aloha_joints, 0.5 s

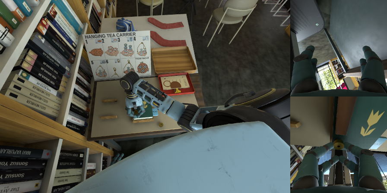R joints 15 8 -29 88 28 -112 136, 365 -106 879, -33 8 -94, -24 -97 1, 20, tips 19 -18 131, 19 18 131, -19 6 127, -19 -6 127. L joints -21 -1 4 53 -103 49 -86, 184 86 649, 24 -71 -66, 88 -12 46, 112, tips 19 66 131, 19 -66 131, -19 -66 131, -19 66 131. Torso joints 846. Base. Head -27 60. Camera 113 -30 1529, 44 -23 -87, -46 -89 0
[-0.374, -0.019, 0.064, 0.916, -1.798, 0.846, -1.496, 1.00, 0.019, 0.066, 0.131, 0.019, -0.066, 0.131, -0.019, -0.066, 0.131, -0.019, 0.066, 0.131, 0.260, 0.143, -0.503, 1.532, 0.494, -1.946, 2.373, 0.18, 0.019, -0.018, 0.131, 0.019, 0.018, 0.131, -0.019, 0.006, 0.127, -0.019, -0.006, 0.127, 0.846, 0.000, 0.000, 0.000, -0.475, 1.051]

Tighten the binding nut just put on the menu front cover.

[-0.371, -0.019, 0.064, 0.914, -1.799, 0.846, -1.494, 1.00, 0.019, 0.066, 0.131, 0.019, -0.066, 0.131, -0.019, -0.066, 0.131, -0.019, 0.066, 0.131, 0.393, 0.211, -0.740, 1.518, 0.519, -2.004, 1.897, 0.26, 0.019, -0.022, 0.131, 0.019, 0.023, 0.131, -0.019, 0.011, 0.127, -0.019, -0.010, 0.127, 0.846, 0.000, 0.000, 0.000, -0.474, 1.049]
